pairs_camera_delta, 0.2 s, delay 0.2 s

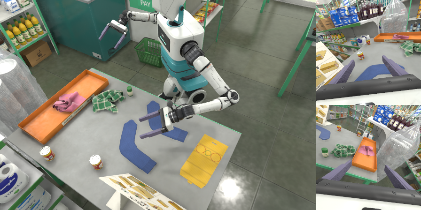R -363 -454 1623, -53 84 -10, -84 -51 15, 128. L -85 122 1187, -92 34 21, -10 -70 71, 107. Base. Camera 1172, -4 -65 -76

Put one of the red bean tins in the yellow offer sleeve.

R: position x=-6 y=+54 z=-18 rotation rx=+4.4 ry=+5.8 rz=-2.8 grip=-13 | L: position x=-59 y=+31 z=+1 rotation rx=+3.6 ry=-1.1 rz=-11.6 grip=-9
